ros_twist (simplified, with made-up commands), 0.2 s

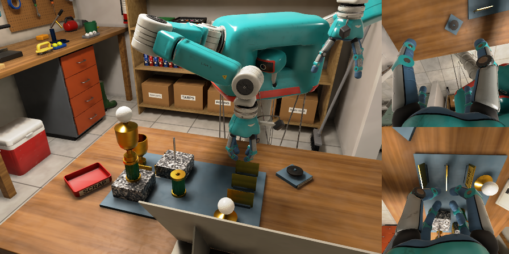R 444 -301 130, -1 0 -100, 22 -98 0, 28, tips 0 -20 123, 20 0 123, 0 21 123, -20 0 123. L 419 -19 347, 0 0 -100, 0 -100 0, 126, tips 0 73 123, 73 0 123, 0 -73 123, -73 0 123. Camera 1047 -614 586, -84 23 -48, 28 96 -2

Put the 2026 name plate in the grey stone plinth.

right_twist: {linear: {x: 0.033, y: 0.050, z: -0.062}, angular: {x: 0.00, y: 0.00, z: 0.00}}
right_gripper: {position: 0.028}
right_thumb: {thumb_x: 0.000, thumb_y: 0.000, thumb_z: 0.000}
right_index: {index_x: 0.000, index_y: 0.000, index_z: 0.000}
right_middle: {middle_x: 0.000, middle_y: 0.000, middle_z: 0.000}
right_ring: {ring_x: 0.000, ring_y: 0.000, ring_z: 0.000}
left_twist: {linear: {x: 0.000, y: 0.000, z: 0.000}, angular: {x: 0.00, y: 0.00, z: 0.00}}
left_gripper: {position: 0.126}
left_thumb: {thumb_x: 0.000, thumb_y: 0.000, thumb_z: 0.000}
left_index: {index_x: 0.000, index_y: 0.000, index_z: 0.000}
left_middle: {middle_x: 0.000, middle_y: 0.000, middle_z: 0.000}
left_ring: {ring_x: 0.000, ring_y: 0.000, ring_z: 0.000}
